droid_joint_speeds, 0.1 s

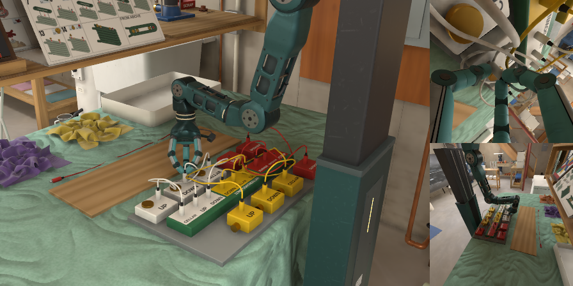R joints 2 7 94 4 -106 -127, 350 81 876, -44 57 -70, -40 57 72, 13, tips 0 -24 152, 9 5 150, -9 5 150. Torso joints 770. Base. Camera -465 1075 1549, 53 -74 -42, -81 -59 2

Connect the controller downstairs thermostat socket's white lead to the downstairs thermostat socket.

[-0.02, 0.00, -0.16, 0.00, 0.16, 0.01, 1.00, 0.000, 0.000, 0.000, 0.000, 0.000, 0.000, 0.000, 0.000, 0.000, -0.001, 0.000, 0.000, 0.00]
